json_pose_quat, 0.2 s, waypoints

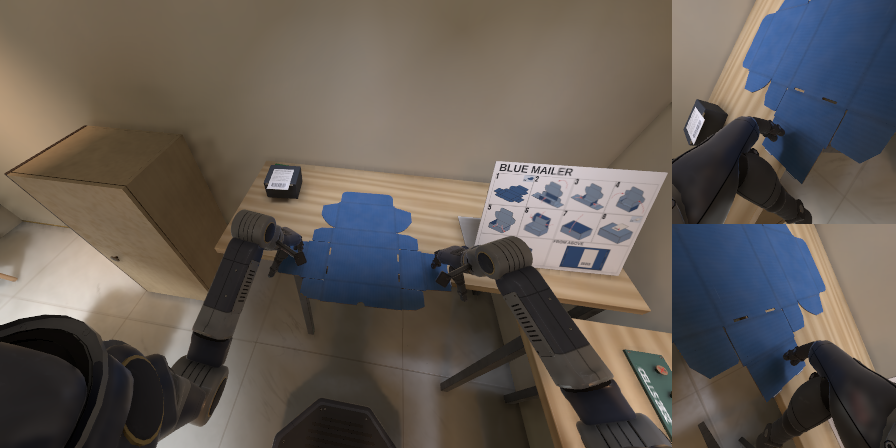R 493 -233 53, -8 -24 -97, 88 45 -18, 96, tips 15 -12 123, 23 106 124, 6 106 125, -10 40 66, -21 39 60. L 479 219 55, -12 22 -97, -92 35 19, 96, tips 15 12 123, 24 -106 124, 7 -106 125, -10 -40 66, -21 -39 60. Base. Camera 110 12 665, 65 11 -75, 16 -99 0
{"right": {"position": [0.493, -0.233, 0.053], "rotation": [0.031, 0.511, 0.850, -0.126], "gripper": 0.096, "thumb": [0.015, -0.012, 0.123], "index": [0.023, 0.106, 0.124], "middle": [0.006, 0.106, 0.125], "ring": [-0.010, 0.040, 0.066], "little": [-0.021, 0.039, 0.060]}, "left": {"position": [0.479, 0.219, 0.055], "rotation": [0.014, -0.554, 0.822, 0.127], "gripper": 0.096, "thumb": [0.015, 0.012, 0.123], "index": [0.024, -0.106, 0.124], "middle": [0.007, -0.106, 0.125], "ring": [-0.010, -0.040, 0.066], "little": [-0.021, -0.039, 0.060]}, "base": [0.000, 0.000, 0.000]}

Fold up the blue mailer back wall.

{"right": {"position": [0.493, -0.206, 0.049], "rotation": [0.026, 0.523, 0.845, -0.106], "index": [0.023, 0.106, 0.125], "middle": [0.007, 0.106, 0.125], "ring": [-0.010, 0.041, 0.067]}, "left": {"position": [0.492, 0.218, 0.058], "rotation": [-0.034, -0.588, 0.801, 0.110], "index": [0.024, -0.105, 0.124], "middle": [0.006, -0.106, 0.125]}}
